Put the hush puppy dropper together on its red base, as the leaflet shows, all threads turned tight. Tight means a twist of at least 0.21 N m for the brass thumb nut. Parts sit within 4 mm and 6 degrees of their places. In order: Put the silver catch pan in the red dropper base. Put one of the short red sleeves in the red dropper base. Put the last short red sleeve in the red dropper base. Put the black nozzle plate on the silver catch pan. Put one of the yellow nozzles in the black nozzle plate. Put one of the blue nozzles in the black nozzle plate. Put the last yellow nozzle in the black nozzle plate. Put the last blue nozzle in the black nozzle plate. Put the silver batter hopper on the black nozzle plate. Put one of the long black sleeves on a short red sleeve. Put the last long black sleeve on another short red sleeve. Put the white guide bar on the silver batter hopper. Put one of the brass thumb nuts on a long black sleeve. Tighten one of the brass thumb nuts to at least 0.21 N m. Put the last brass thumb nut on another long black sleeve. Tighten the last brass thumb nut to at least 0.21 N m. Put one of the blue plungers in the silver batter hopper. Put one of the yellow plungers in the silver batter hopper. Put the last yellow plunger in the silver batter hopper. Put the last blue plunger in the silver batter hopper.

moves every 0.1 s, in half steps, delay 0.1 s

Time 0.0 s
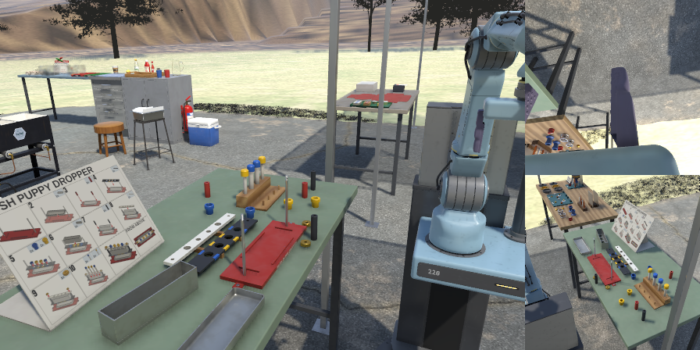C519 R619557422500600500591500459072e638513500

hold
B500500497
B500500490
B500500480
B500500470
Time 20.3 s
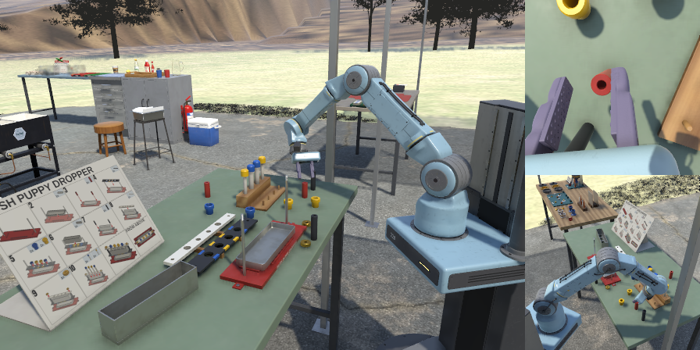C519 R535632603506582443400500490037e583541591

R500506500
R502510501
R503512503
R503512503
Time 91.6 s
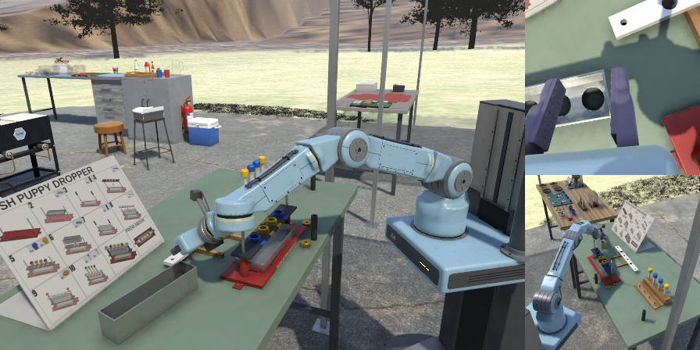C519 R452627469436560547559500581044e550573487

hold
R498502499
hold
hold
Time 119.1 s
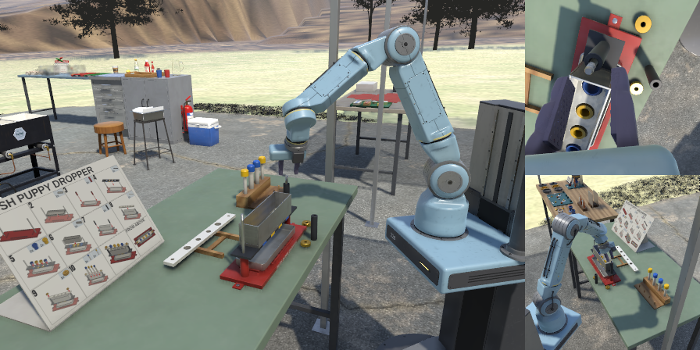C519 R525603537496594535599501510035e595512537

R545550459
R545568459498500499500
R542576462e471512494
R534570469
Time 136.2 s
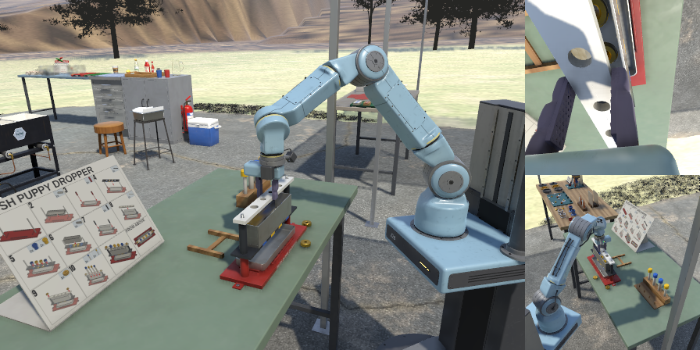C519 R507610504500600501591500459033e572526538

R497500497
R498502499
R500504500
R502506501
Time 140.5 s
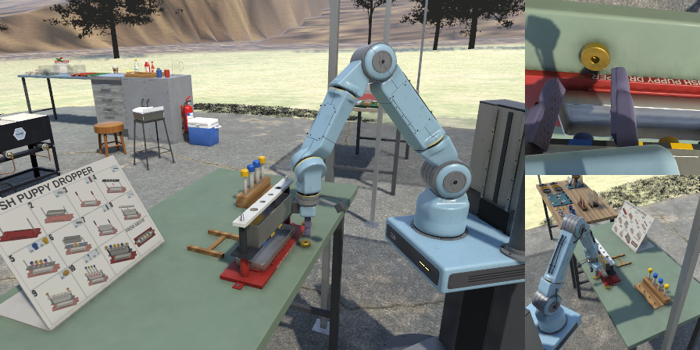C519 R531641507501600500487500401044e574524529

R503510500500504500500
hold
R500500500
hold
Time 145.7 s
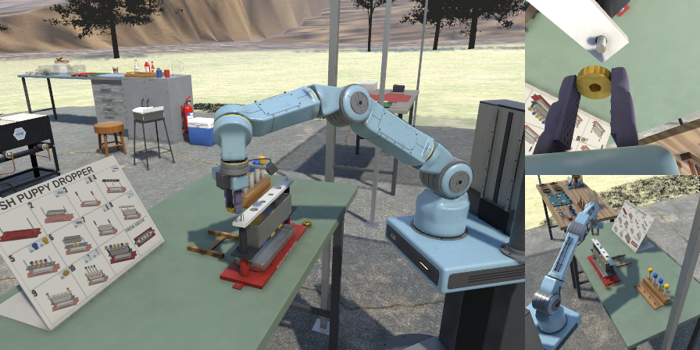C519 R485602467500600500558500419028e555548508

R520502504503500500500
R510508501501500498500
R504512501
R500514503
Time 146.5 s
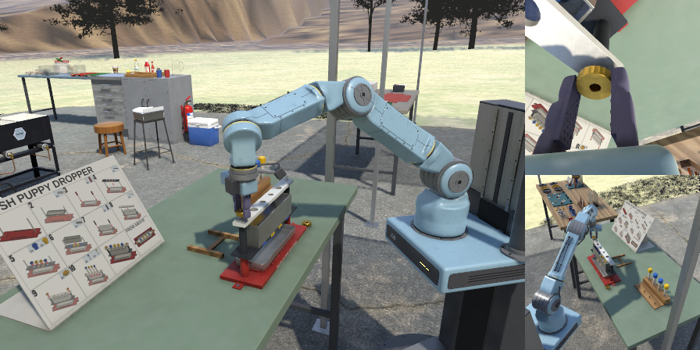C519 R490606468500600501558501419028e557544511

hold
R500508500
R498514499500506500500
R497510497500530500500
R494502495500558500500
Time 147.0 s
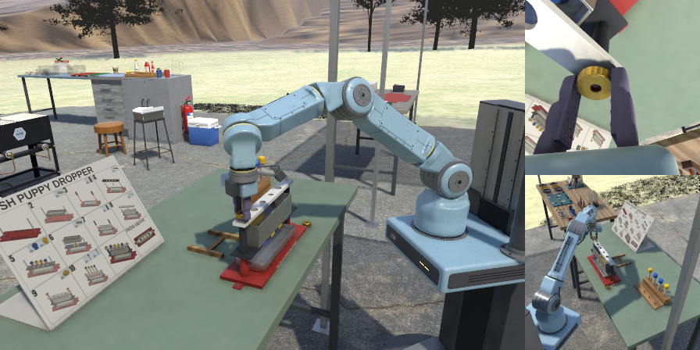C519 R489607468501600501554501416027e557544510

R491502495500584500500
R487502497500604500500
R486502498500612500500
R485504503502612501500
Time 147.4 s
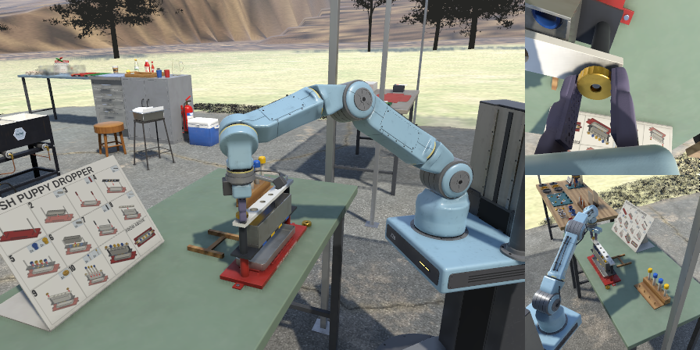C519 R487607467501600500491501400027e557546506

R486502504502610501500e496510489
R488502508500608500500
R489502509500608500500
R492502512500608500500
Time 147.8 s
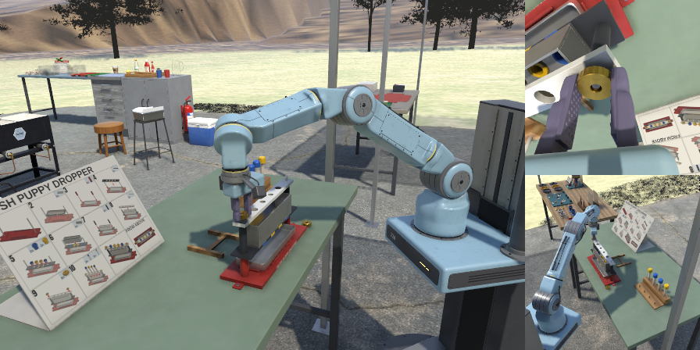C519 R485608468501600499420501440027e557547504

R494502513500606500500
R497502513500606500500
R500502516502608501500
R503502515501606498500
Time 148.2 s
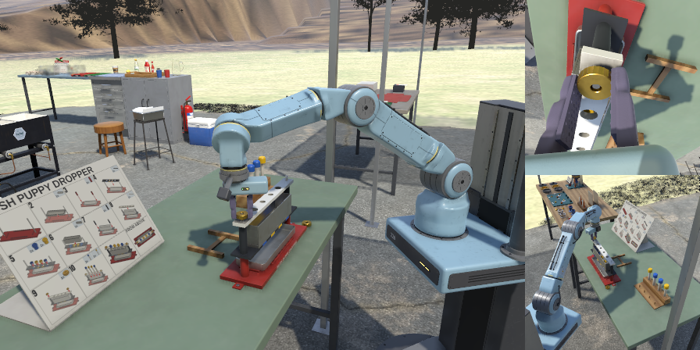C519 R484608471501600498401501516027e559546501

R505502512500606500500
R508502512502606501500
R509502511501598498500e515488489
R509502508501584498500
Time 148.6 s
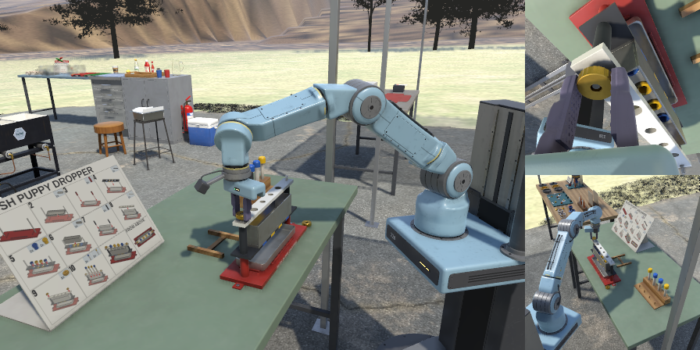C519 R485608473499600498443501582027e562543498

R508502506502558501500
R505502504502526501500
hold
hold
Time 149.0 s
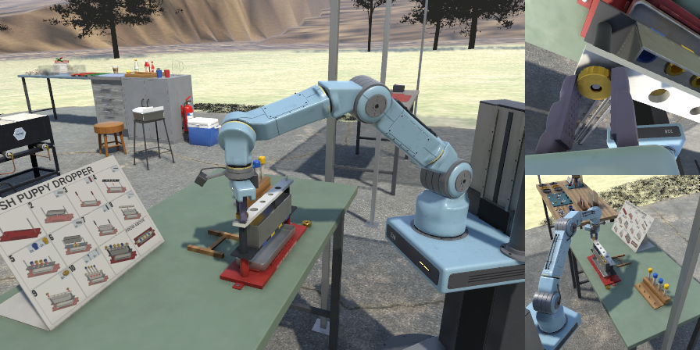C519 R486608474499600498474501597027e564542497

R499502507501498498516
R497500513501494498500
R494500510500470500500
R490498499500442500500
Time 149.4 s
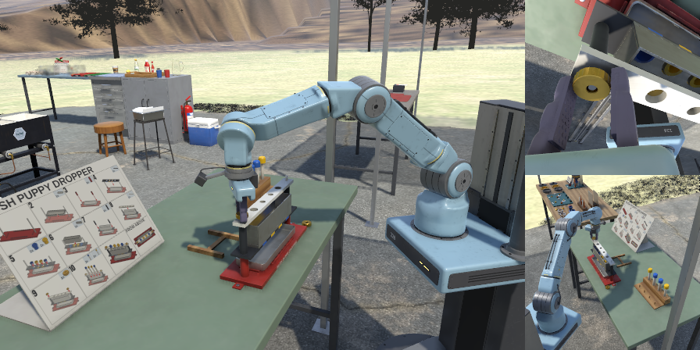C519 R486608476499600499470501596042e563543498

R488500492500418500500
R486500488500404500500
R489500485500398500500
R490500484500396500500
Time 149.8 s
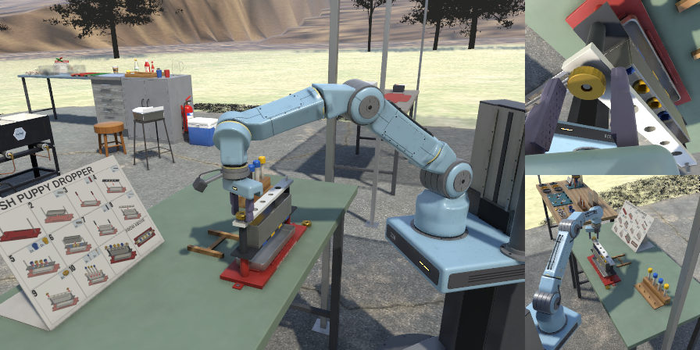C519 R483608474500600498419501559043e559546501

R494500482500394500500
R497502482500396500500
R503500481500394500500
R507500482500394500500
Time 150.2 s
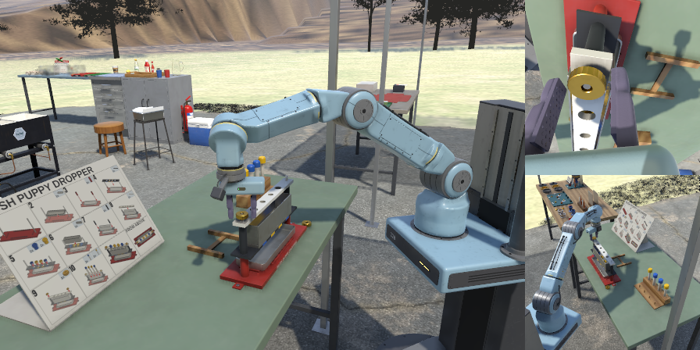C519 R482608470501600499401501483043e556549502

R510500482500392500500e494504510
R513502485501392498500
R515500489500392500500
R518500491500392500500
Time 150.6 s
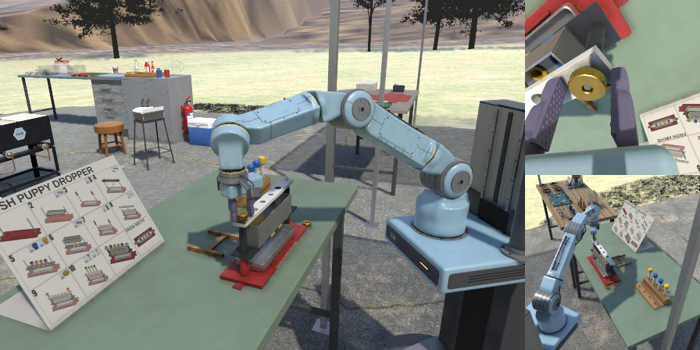C519 R485608466502600500445501416043e556549504

R520500496500390500500
R518500500500390500500
R519498506500392500500
R519500508500390500500
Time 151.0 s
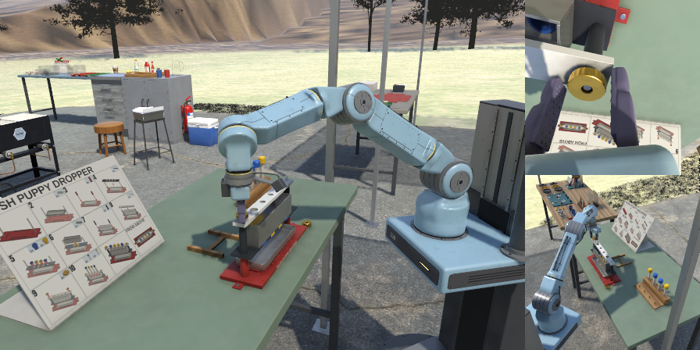C519 R489608466501600501525501403043e557545508

R515500510500392500500e500486534
R514500514500390500500
R510500516500392500500
R507500516500394500500
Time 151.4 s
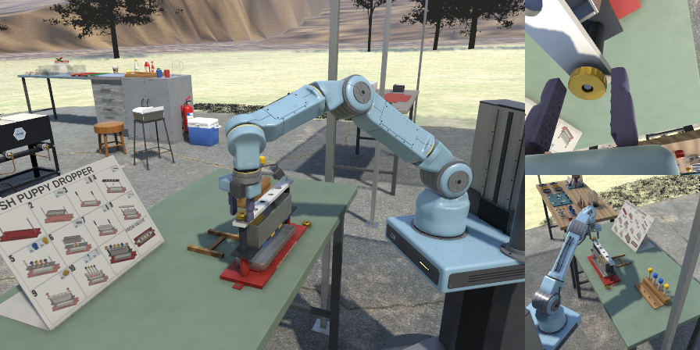C519 R492608468500600502588501453043e557542515

R503500518498396499500
R499500520498400499500
R496500517500402500500e490510533
R493500515500402500500e486514532
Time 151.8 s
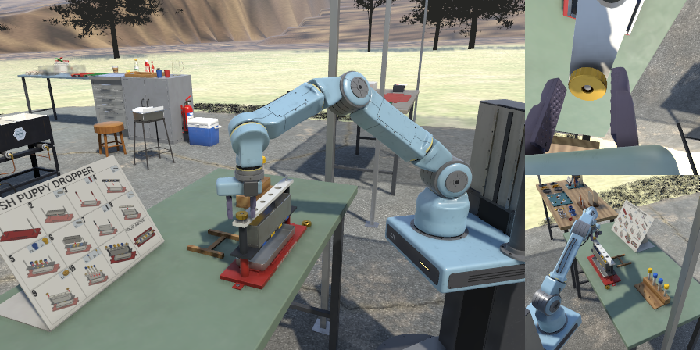C519 R492608472499600501596501528043e556543522

R490500515500406500500e486514525
R491500511500418500500
R492500506500436500500
R495500503500464500500
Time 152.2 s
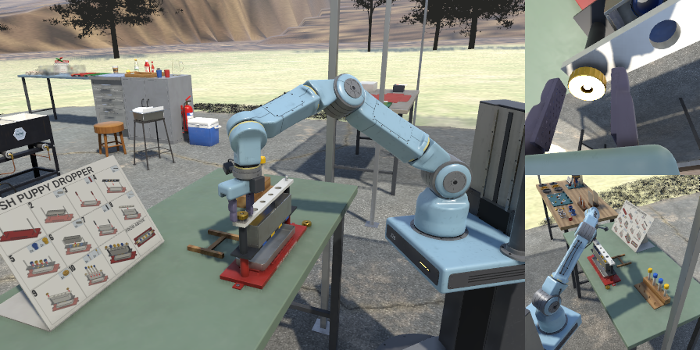C519 R490608475498600500558501581043e554545526

hold
R500500500
hold
R498502499500500500477
R495502493
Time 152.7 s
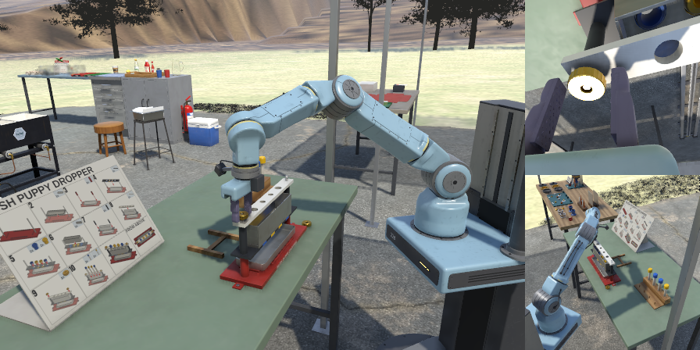C519 R490608475498600500550501587043e554545526

R493504489500506500500
R499502492500532500500
R507502495500560500500
R508504494500580500500e519480469
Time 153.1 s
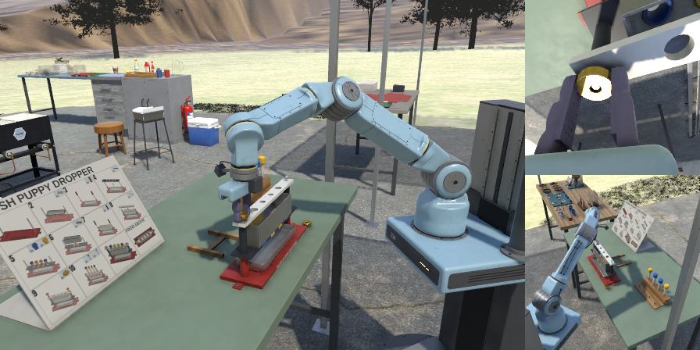C519 R489608473498600500563501578027e554546523

R506504492500594500500e522478458
R505502488500602500490
R502502488500604500500
R499502489500602500500
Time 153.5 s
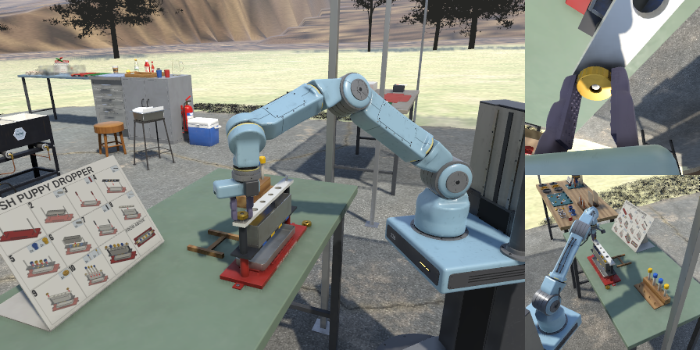C519 R491608471499600501599501517027e557542516

R498502487500606500500
R496502489500608500500
R493502489500610500500
R491502492500608500500
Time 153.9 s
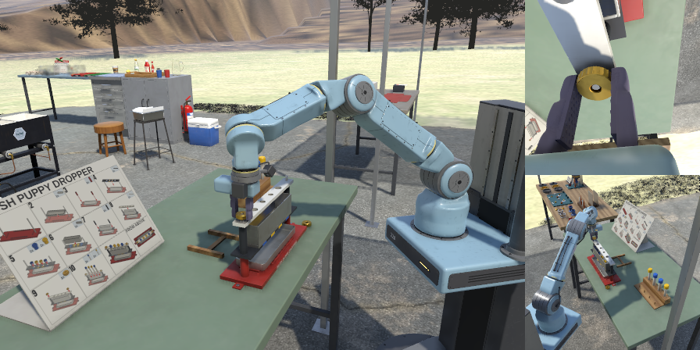C519 R490608469500600501581501441027e559543509

R490502494500608500500
R488502495500610500500
R487502500500608500500
R486502501500610500500
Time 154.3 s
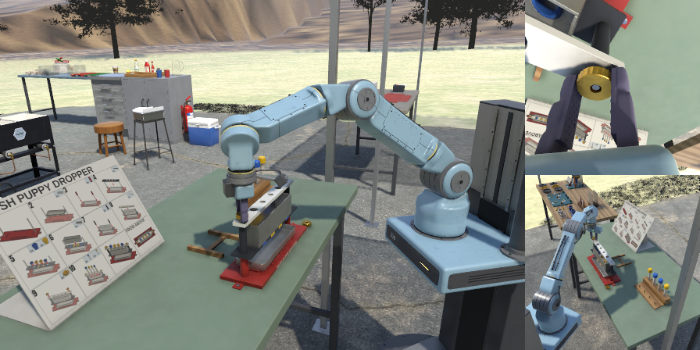C519 R488608467501600501511501401027e559545504

R486502504500610500500e495512488
R489502507500610500500e498508490
R489502509500610500500e499506489
R491502511500608500500e502504488
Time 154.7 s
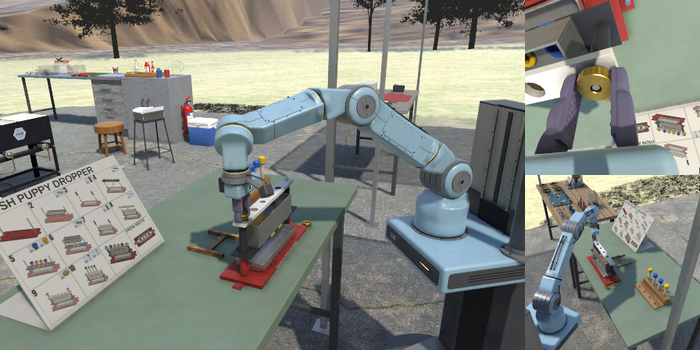C519 R485608468501600499434501425027e558547501

R494502513500608500500e505498488
R497502513500610500500e508496488
R498502514501610498500e510496488
R501502514501608498500e512494486
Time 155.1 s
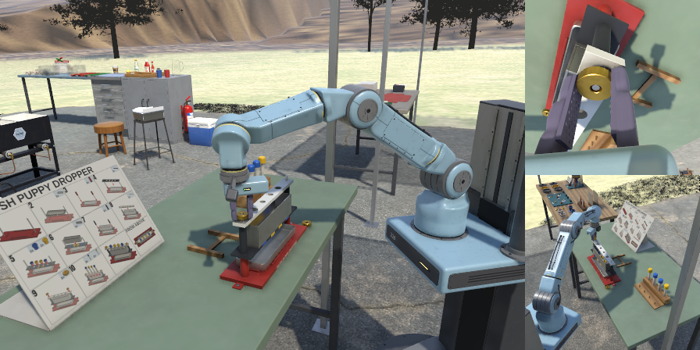C519 R484608470501600498400501498027e560547498

R504502514502610501500e514490486
R508502512500610500500e517490483
R509502511500610500500e518490479
R509502508501596498500e515492479
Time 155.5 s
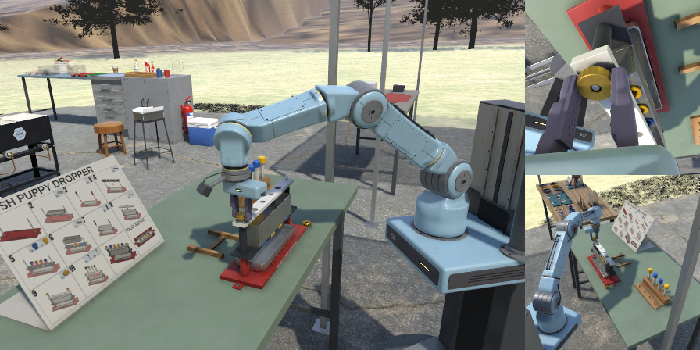C519 R485608473500600498431501573027e563545494

R509502505501578498500e513496482
R506502502500550500500
hold
hold
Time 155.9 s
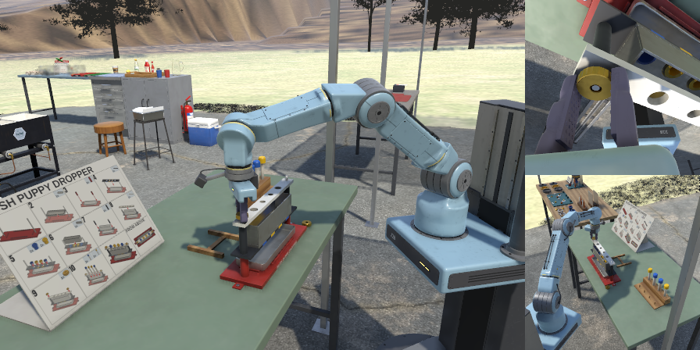C519 R486608474499600498474501597027e565544492

R499500507500500500516
R497498513500496500500
R492498512500472500500
R490498499500442500500
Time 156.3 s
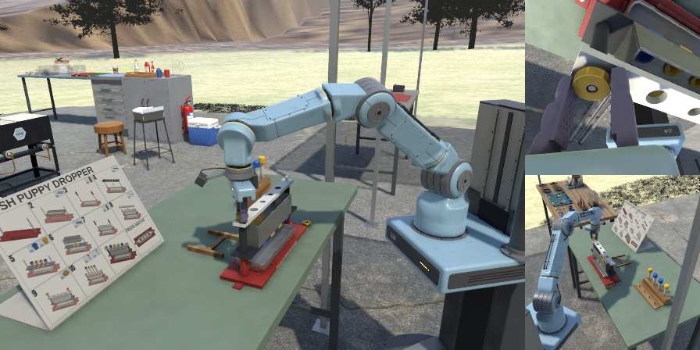C519 R486608476499600498471501596041e564544493

R487502491501416498500
R486500488500400500500
R486500486500392500500
R491500482500392500500
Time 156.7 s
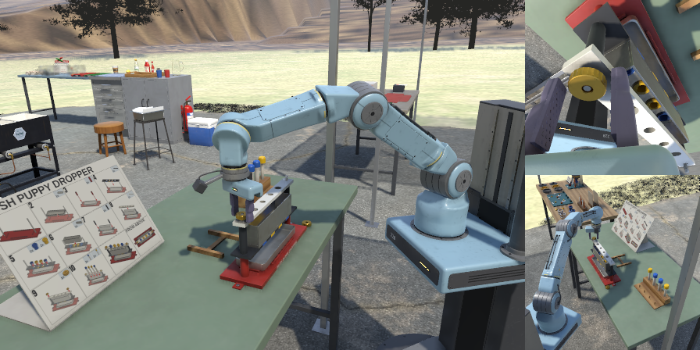C519 R483608474500600498418501557043e560547497

R496502480500390500500
R500500482500390500500
R503498481500390500500
R506500481501392498500
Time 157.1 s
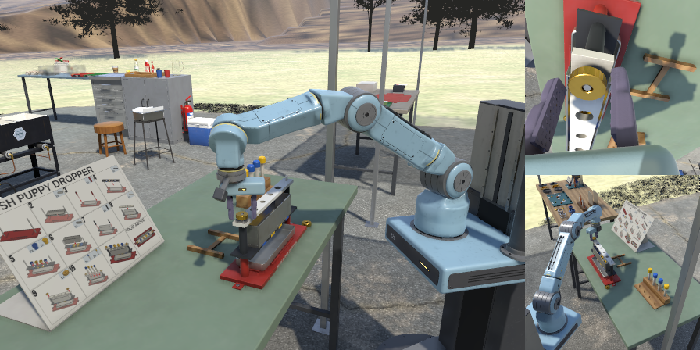C519 R482608470501600499402500478043e558549499

R511500483501390498500
R514502486500390500500
R516500490498390499500
R516500493500392500500
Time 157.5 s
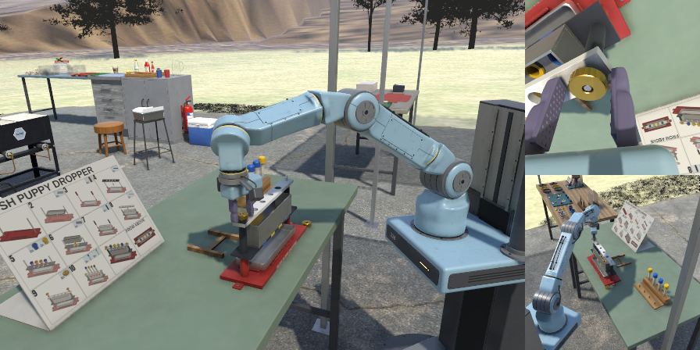C519 R485608466501600500451501413043e558548501

R520500496500392500500
R520498501500390500500e504482527
R519500506500390500500e503482531
R516500509500392500500
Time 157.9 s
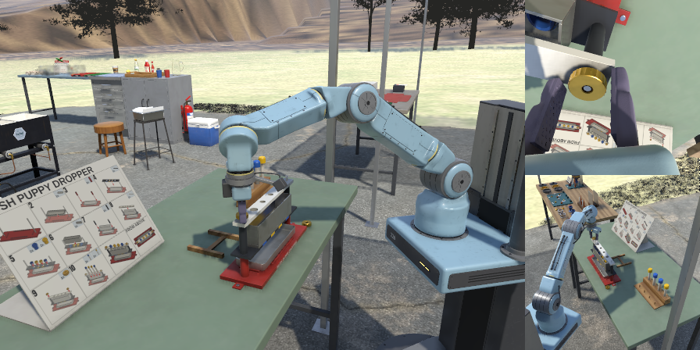C519 R489608466501600501532501405043e559544506

R517500511500392500500
R513500516500390500500
R509498518500394500500
R504500517500396500500
